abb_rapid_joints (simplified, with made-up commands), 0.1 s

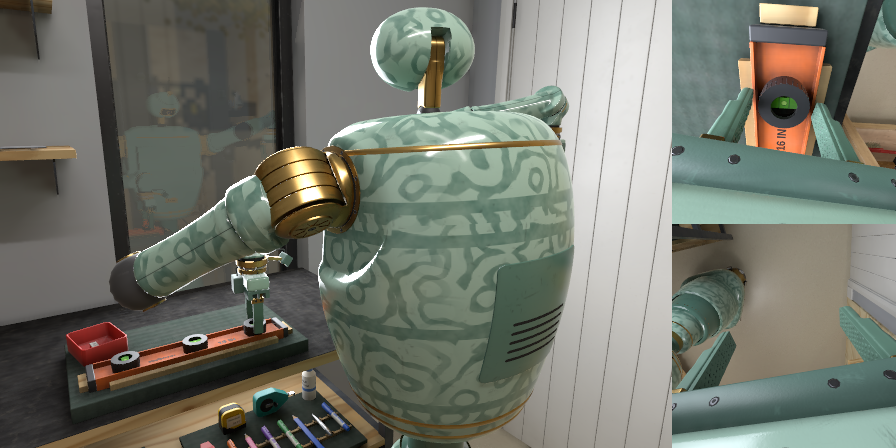R joints 107 14 69 112 26 127 5, 176 -575 350, 0 0 -100, 0 -100 0, 110. L joints 57 37 -69 110 101 -119 4, 408 156 74, 1 0 -100, -98 20 -1, 63. Torso joints 395. Base. Camera -458 536 500, 80 -56 -21, -57 -82 0
T_ROB_R: MoveAbsJ [107.4,13.8,68.8,112.1,26.4,126.6,5.0], v10, fine, tool0;
T_ROB_R: g_MoveTo 110.0;
T_ROB_L: MoveAbsJ [57.3,37.2,-69.1,110.4,101.2,-118.6,4.4], v10, fine, tool0;
T_ROB_L: g_MoveTo 62.8;
Set_torso [394.9];
Set_base [0.0,0.0,0.0];

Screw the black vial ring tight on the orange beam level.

T_ROB_R: MoveAbsJ [107.6,13.8,68.7,112.1,26.3,126.6,5.0], v10, fine, tool0;
T_ROB_L: MoveAbsJ [58.4,37.8,-70.5,110.6,101.2,-116.9,30.9], v60, fine, tool0;
